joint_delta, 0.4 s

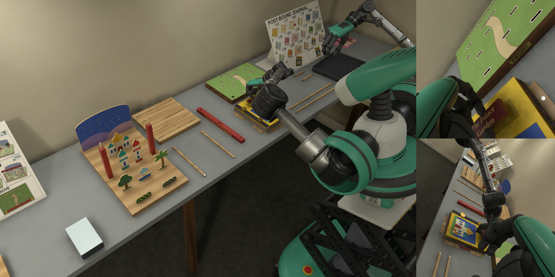R joints 122 78 -75 94 137 -87 -47, 478 -291 260, 6 24 -97, 24 94 25, 35, tips 15 22 124, 24 72 125, 6 72 125, -10 40 66, -21 39 60. L joints 126 6 -113 76 74 -73 69, 646 -15 48, 0 26 -97, -100 1 0, 10, tips 18 -28 107, 18 -63 107, 6 -45 63, -10 -43 57, -22 -42 51. Torso joints 126. Base. Camera -183 962 992, 56 -47 -68, -65 -76 0

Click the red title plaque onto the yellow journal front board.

R499500500500500500500501t500500500i500501500r500500500l501500499 L498501498502496502503497t499498499i501504498m500500501r500500501l501501501 B500500500
